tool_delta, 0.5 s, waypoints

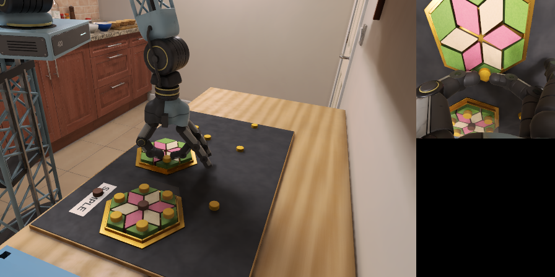R -88 430 712, 0 100 0, 100 0 2, 15, tips 0 -22 158, 30 111 167, 0 17 160, -30 111 168. Camera 478, 2 46 89, 100 -5 0

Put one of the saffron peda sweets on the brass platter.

R501500503500500500504t500497500i500504498m500504500r500503498
